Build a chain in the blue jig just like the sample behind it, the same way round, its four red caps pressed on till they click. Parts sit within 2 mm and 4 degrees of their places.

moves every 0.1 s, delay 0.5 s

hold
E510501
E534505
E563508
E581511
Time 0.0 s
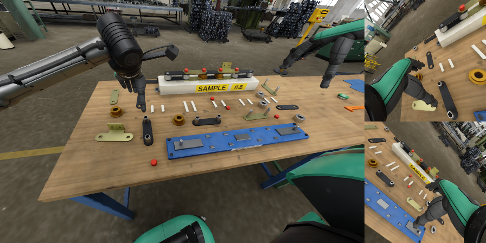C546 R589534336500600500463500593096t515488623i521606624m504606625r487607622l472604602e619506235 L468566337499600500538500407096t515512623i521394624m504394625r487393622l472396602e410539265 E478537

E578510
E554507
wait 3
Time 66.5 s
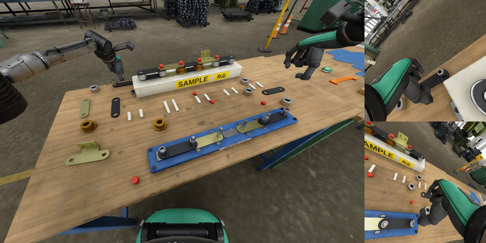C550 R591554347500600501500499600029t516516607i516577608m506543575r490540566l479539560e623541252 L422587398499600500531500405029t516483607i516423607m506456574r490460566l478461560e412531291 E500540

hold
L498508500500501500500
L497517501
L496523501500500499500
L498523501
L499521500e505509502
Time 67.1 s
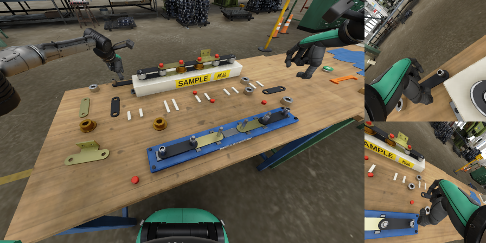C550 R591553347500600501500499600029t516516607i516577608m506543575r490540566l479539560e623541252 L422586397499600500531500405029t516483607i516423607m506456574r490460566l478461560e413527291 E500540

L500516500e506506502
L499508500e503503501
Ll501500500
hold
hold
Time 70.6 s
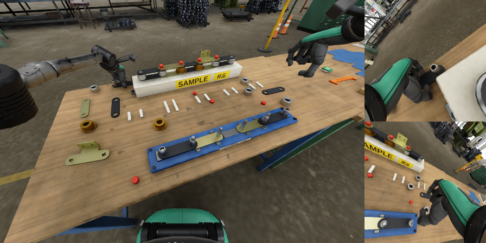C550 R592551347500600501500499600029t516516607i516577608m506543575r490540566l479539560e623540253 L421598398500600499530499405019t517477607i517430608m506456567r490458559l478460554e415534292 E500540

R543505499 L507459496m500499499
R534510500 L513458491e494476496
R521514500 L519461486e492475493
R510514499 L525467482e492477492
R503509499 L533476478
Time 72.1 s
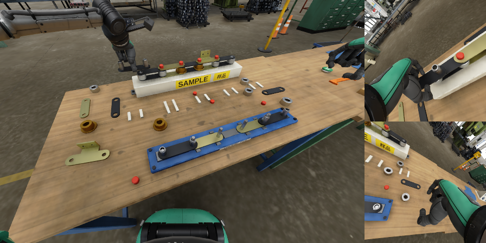C550 R629554347500600500500500600029t516516607i516577608m506543575r490540566l479539560e625538246 L451567377500600500532500405019t517477607i517431608m506455563r490457556l478459551e408511285 E500540

L542499471
L541499472e523492507
L541499471e524491506
L541498471e526492506
L541499471e528494506
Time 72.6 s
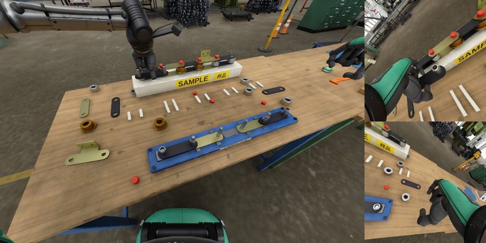C550 R629554347500600501500499600029t516516607i516577608m506543575r490540566l479539560e626537245 L471567363500600500532500405019t517477607i517431608m506455563r490457556l478459551e412508286 E500540

L541499472499499500500
L541499471
L541498471
L541499471e533497502
L541499471e536496500
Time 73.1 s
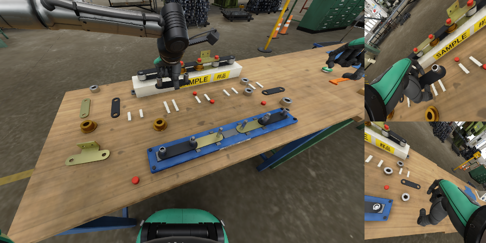C550 R629554347500600501500499600029t516516607i516577608m506543575r490540566l479539560e626537245 L493567349499600500532501405019t517477607i517431608m506455563r490457556l478459551e423505290 E500540

L541499471e537497498
L540498471e537506500
L539500471e535520504
Re500499500 L537502474e533528505
L533506476500499500500e531527502
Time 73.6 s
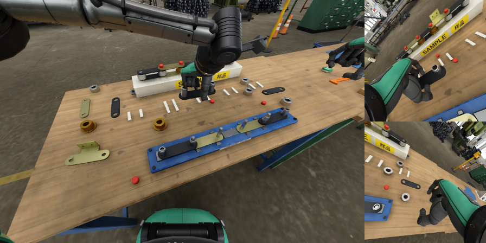C550 R629554347500600501500499600029t516516607i516577608m506543575r490540566l479539560e626537245 L514567334499600500533500406019t517477607i517431608m506455563r490457556l478459551e440503292 E500540

L527511481e526521499
L520516486e519515498
L511518492e512512499
L504516497e505512501
L500508500e500510502
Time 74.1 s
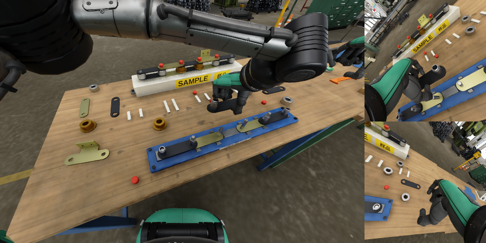C550 R629554347500600501500499600029t516516607i516577608m506543575r490540566l479539560e625537245 L535567319499600500533501406019t517477607i517431608m506455563r490457556l478459551e459509293 E500540

L499503499e500504501
hold
hold
hold
hold
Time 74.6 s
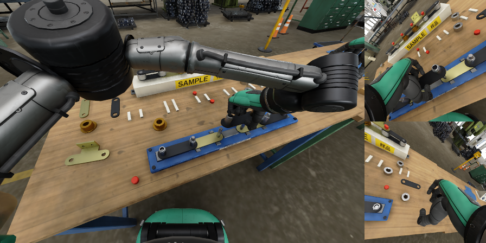C550 R629554347500600501500499600029t516516607i516577608m506543575r490540566l479539560e625537245 L545575313499600501534501406019t517477607i517431608m506455563r490457556l478459551e468518293 E500540

hold
hold
L499498500
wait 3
L498502500501500499500
L496505500502500497500
L495507501502500497500
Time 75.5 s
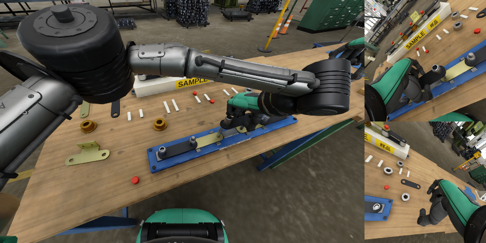C550 R629554347500600501500499600029t516516607i516577608m506543575r490540566l479539560e625537245 L544576313499600501534501406019t517477607i517431608m506455563r490457556l478459551e468519293 E500540

L495506501501499498500e492510504
L497503501501499499500e494509503
Le498503501
hold
hold
hold
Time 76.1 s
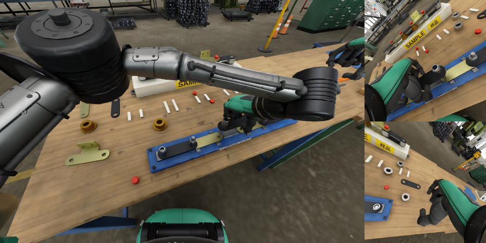C550 R629554347500600501500499600029t516516607i516577608m506543575r490540566l479539560e626537245 L543579313502600503534502406019t517477607i517431608m506455563r490457556l478459551e466520294 E500540

L500502500500501500500
L500505500499502499500e497509502
L499506500e496514503
L499507500e499512502
L500509500e500510501
L500510500
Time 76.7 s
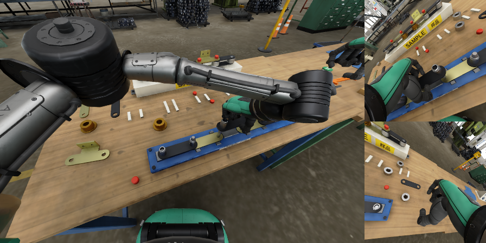C550 R629554347500600501500499600029t516516607i516577608m506543575r490540566l479539560e625537245 L543579314503600504534502406019t517477607i517431608m506455563r490457556l478459551e465522295 E500540

L500512500e501512500
L499514500e499518501
L499514500500500501500e502519500
L499514500500500502500e503516499
L500512500500500502500e504513498
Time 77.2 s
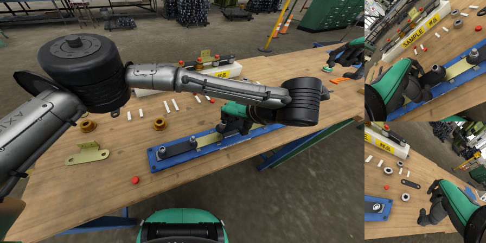C550 R629554347500600501500499600029t516516607i516577608m506543575r490540566l479539560e626537245 L543583314504600502533501405019t517477607i517431608m506455563r490457556l478459551e464527295 E500540

L500510499500500502500e503512498
L499506499
hold
L499501500
hold
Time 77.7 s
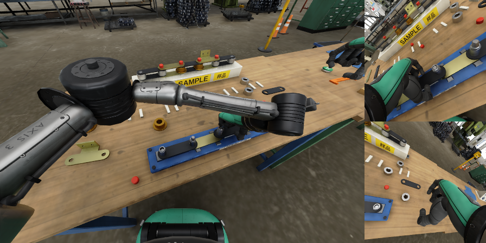C550 R629554347500600501500499600029t516516607i516577608m506543575r490540566l479539560e625537245 L543590314502600502532501405019t517477607i517431608m506455563r490457556l478459551e465535295 E500540

hold
L499502500t500493498i501507497
Lt500501500i500501500
Li500499500
Lt500502500i500498500
Lt500503500i500497500
Lt499503500i499496500
Lt498506501i499493500m500501504r500501502l500501503
Lt499504500m500502507r500502506l500501504
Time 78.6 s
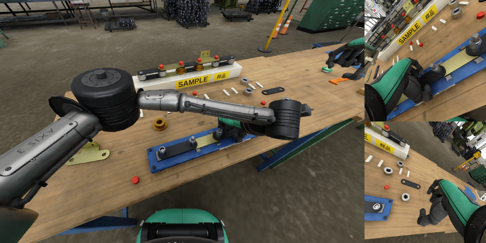C550 R629554347500600501500499600029t516516607i516577608m506543575r490540566l479539560e625537245 L543593314501600502532502405020t517478607i517431608m506455563r490457556l478458551e465538295 E500540

Lm500502507r500501505l501502508
Lt500500499i500499499m500501507r500501503l501502507
Lm500500505r500500502l500500506
Lr500500502l500500504
Lr500500502l500500501
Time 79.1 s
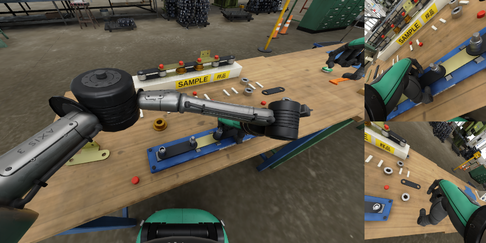C550 R629554347500600501500499600029t516516607i516577608m506543575r490540566l479539560e625537245 L543594314500600502532502405028t516483607i516425608m506455565r490458557l478459552e465539295 E500540

Lr500500502
hold
Rt500500501i500501502 Lr500500502
Rt501496508i500507510m499501511 L500500499
Rt501486515i502517516m498515535 Lr500501501
Rt498477515i505523514m499537547
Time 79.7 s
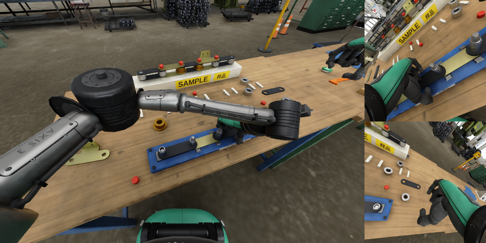C550 R629554347500600501500499600029t516516607i516577608m506543575r490540566l479539560e625537245 L543594314500600502532502405029t516484607i516423607m506457574r490459564l479461560e465538295 E500540

Rt499477508i507519507m501558538
Ri506507501m502545517
Rt500493499i504503499m501528502
Rm500512499
Ll499500500
Rm500503500
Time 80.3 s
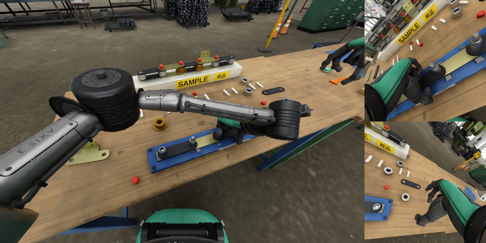C550 R629554347500600501500499600080t515495624i520603625m505576623r490540566l479539560e626537245 L543594314500600502532502405029t516484607i516423607m506457574r491460566l479461560e465538295 E500540

R499502501t500510501i500497500m500492500 L500495500
R497508503t500515501i500491500m500488500 L500487500
R496513505500499500500t500515501i500491500m500488500 L499476500
R495517507500498500500t500512500m500488500 L498467500e497482502
R494520509500498500500t499511500i500494499m500488500 L491464503500501500500l501500500e490471503
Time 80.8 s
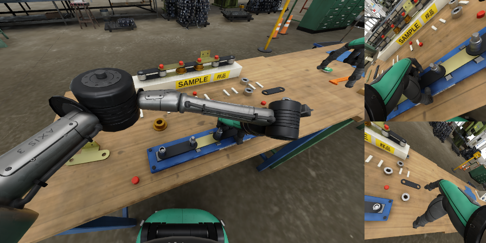C550 R629554347500600501500499600096t515488623i524602626m506606625r490540566l479539560e626537245 L543594314500600502532502405029t516484607i516423607m506457574r491460566l479461560e465538295 E500540

R493523510500498500500t499507500i500491499m500488500 L478467506500502500500e476470505
R492526512500498500500t500505500i500490500m500495500 L464473510500503500500e462468505
R491530513500497500500i500496500m500497500 L453481513499504500500e449478505
R491530513 L448485515499504500500e444486502
R492527511500498500500t500509499i500497499m500494499r500501498l500501498 L446487516500504501500e443493498
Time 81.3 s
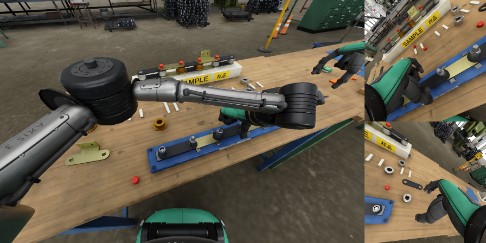C550 R627560350500600501498499600070t515506624i524592626m506590625r490540566l479539560e625538246 L542583314501600502532502405029t516484607i516423607m506457574r490460566l478461560e465534295 E500540

R493523509501498500500t500502500i500499500m500499500r500501500l500501500 L446486515500504501500e443494493
R495521506t500508499i500495499m500496499r500501498l500500499 L446487514500504501500e445497489
R497517505500499500500t500496500i500500501m500502500r500500501l500500501 L446487515500504501500e445497484
R498514503 L446487515500504501500e447499480
R499510501l500500501 L447486515500504500500e450500476
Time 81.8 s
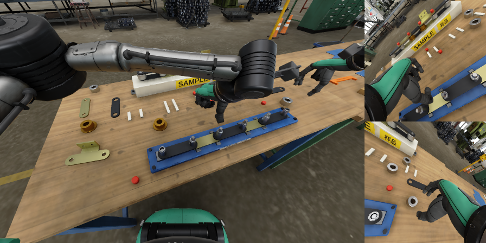C550 R623575356500600500494500600055t515512624i524583626m506582625r490540566l479539560e624543249 L520571320501600502526501404029t516484607i516423607m506457574r490460566l479461560e444521297 E500540

R499505500i500501500 L447486515500504501500e453500473
R500500500 L446486515500504501500e456506471
L445487514499504501500
L446487515500504500500
L446487515500504500500
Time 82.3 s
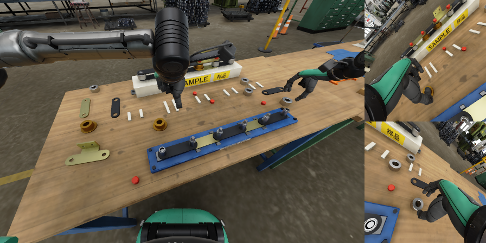C550 R621585359500600500491500600051t515514624i524581626m506580625r490540566l479539559e622546252 L492565327500600501519501402029t516484607i516423607m506457574r490460566l479461560e414519290 E500540

L446487514500504501500
L446486514500504501500
L447487514500504501500e481500471
L447488514500504501500
L451489513500504500500
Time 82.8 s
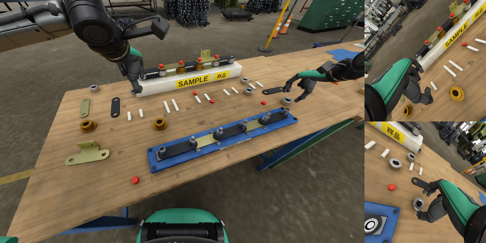C550 R621585359500600500491500600053t515513624i524581626m506580625r490540566l479539560e622547252 L464557335500600501511501401029t516484607i516423607m506457574r490460566l479461560e391522274 E500540

L458493511500503500500
L469499509500502501500
L481507505500501501500
L491509502
hold
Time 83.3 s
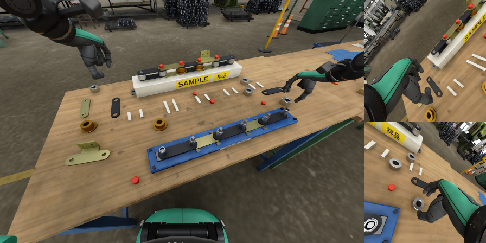C550 R621585359500600500492500600053t515513624i524581626m506580625r490540566l479539560e622547252 L436551343500600500503500400029t516484607i516423607m506457574r490460566l479461560e380524259 E500540

L500501500
hold
hold
hold
R499508500500499499500
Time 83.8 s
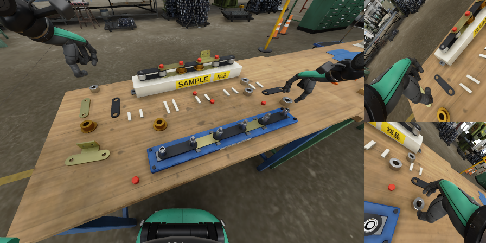C550 R621586359500600500491500600053t515513624i524581626m506580625r490540566l479539560e622547252 L424552346499600500500500400029t516484607i516423607m506457574r490460566l479461560e377526254 E500540

R499517499
R499521499
R499518500
R499511500
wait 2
Rt500503500i500497499m500498500
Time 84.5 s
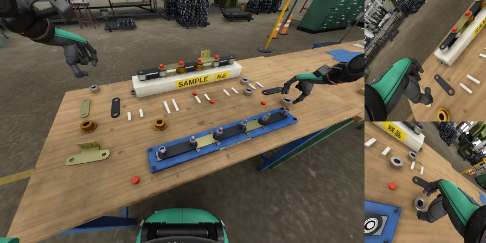C550 R621589359501600500491500600053t515513624i524581626m506580625r490540566l479539560e622548252 L424553346499600500500500400029t516484607i516423607m506457574r490460566l479461560e377526254 E500540

Rt500505500i500495499m500496500
Ri500495500
Rt500504500i500495500m500496500
Rt500503500i500496500m500496500
Rt500503500i500495500m500496500
Rt500503500i500496500m500496500
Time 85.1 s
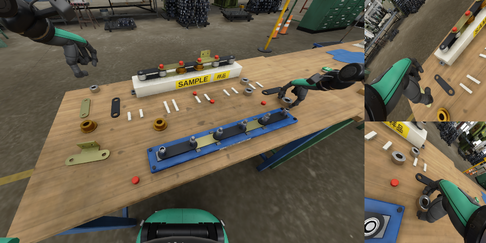C550 R621594359501600500491500600052t515514624i524581626m506580625r490540566l479539560e622549251 L424553346499600500500500400029t516484607i516423607m506457574r490460566l479461560e377526254 E500540

Rt500499500i500496500m500496500
Ri500501500m500496500
Rt500504500i500498500m500499500
Rt501512498i500496499m500498499r500500498l500500498
Rt501516498i499493499m500496499r500500497l501500497
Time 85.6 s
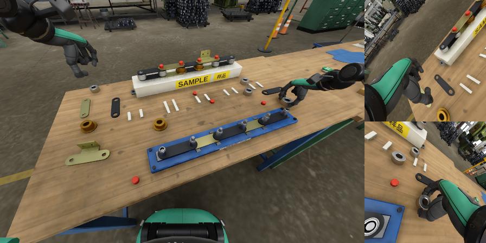C550 R621594359501600500491500600039t515519624i524572625m506573625r490540566l479539560e622549251 L424553346499600500500500400029t516484607i516423607m506457574r490460566l479461560e377526254 E500540

Rt501511498i499495499m500497499
Rt500511498i499494499m500495499r500500497l501501497
Rm500494498r500500497
Rt501511498i499493499l500500498
Rt501512498r500500497l500500498
Rl500500498
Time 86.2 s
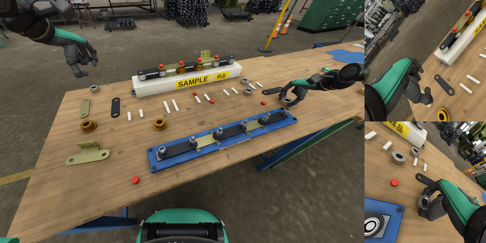C550 R621594359501600500491500600035t515521624i524571625m506572625r490540564l479539558e622549251 L424553346499600500500500400029t516484607i516423607m506457574r490460566l479461560e377526254 E500540

R500496500t501513498r499500497l500501498
R500491500r499501498l500501498
R500483500l500501498
R499478498t501515497i499492498m500493498r500501499
R494475491500498500500r500501499l500501499
R488474484500495500500
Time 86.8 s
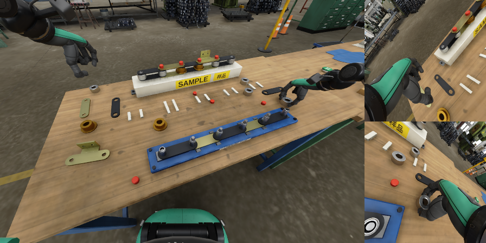C550 R621594359501600500491500600035t515521624i523571626m506571625r491540559l479540554e622549251 L424553346499600500500500400029t516484607i516423607m506457574r490460566l479461560e377526254 E500540

R481477475500492500500r500501499
R476481468500490500500
R474484465499489500500
R475485467499489501500
R478490471500491501500
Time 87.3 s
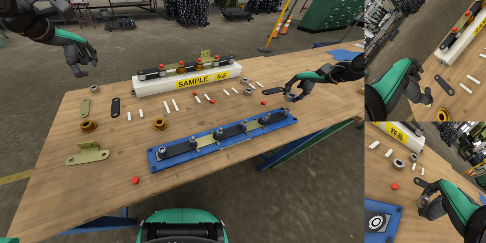C550 R618583356501600500488500599035t515521624i523570625m506571625r490542557l478542551e623545248 L424553346499600500500500400029t516484607i516423607m506457574r490460566l479461560e377526254 E500540

R482495477500493501500
R488502484499495501500
R494508491499497501500
R498507497
hold
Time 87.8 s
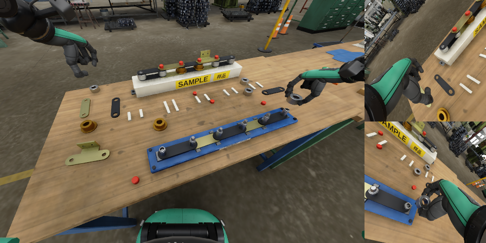C550 R607575341501600501471500596035t515521624i523570625m506571625r490542556l478542551e627536237 L424553346499600500500500400029t516484607i516423607m506457574r490460566l479461560e377526254 E500540

hold
hold
hold
R499501500499500500500
R499503500498500501500
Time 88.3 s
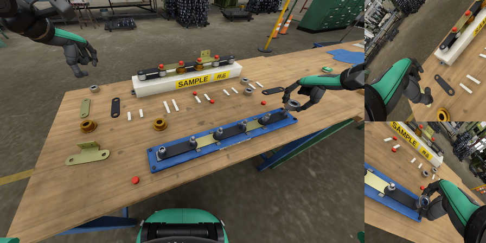C550 R603577335500600500466500594035t515521624i523570625m506571625r490542556l478542551e628529230 L424553346499600500500500400029t516484607i516423607m506457574r490460566l479461560e377526254 E500540

R499504500498500501500
R499505500
R499507500499500500500
R500508500
R500510500
R500512500
R500513499
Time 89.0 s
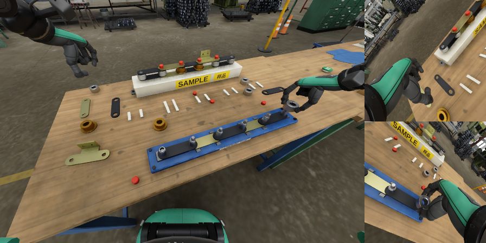C550 R602579335499600498466501594035t515521624i523570625m506571625r490542556l478542551e628530232 L424553346499600500500500400029t516484607i516423607m506457574r490460566l479461560e377526254 E500540

R500512500
R500507499
hold
R500501499
hold
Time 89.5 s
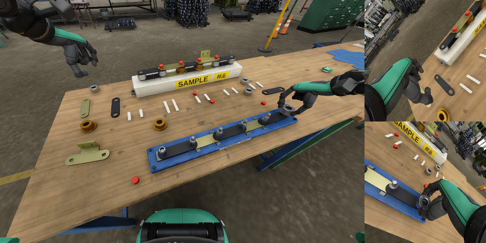C550 R602584335499600497465503594035t515521624i523570625m506571625r490542556l478542551e628531232 L424553346499600500500500400029t516484607i516423607m506457574r490460566l479461560e377526254 E500540

hold
Rt501508498i500496499m500497499
Rt500499500i500499500m500499500
Ri500501500m500501500
Rt500499500i500502500m500502500
Rt500498500i500503500m500503500
R500500500t500497500i500503500m500503500
Rt500493500i500508500m500507500r500500503l501498502
Rt500495500r500499504l500499503
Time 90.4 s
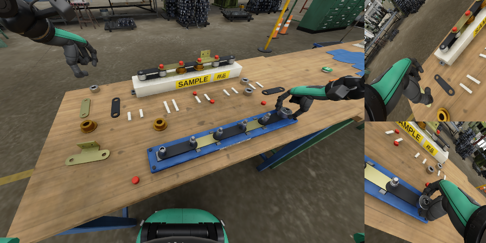C550 R602587335499600497466502594037t515519624i524571625m506572625r490542556l478542551e628532232 L424553346499600500500500400029t516484607i516423607m506457574r490460566l479461560e377526254 E500540

Rr500497505l501498506
Rr500499506l500499504
hold
Rr500501503l500500502
Rr500500502
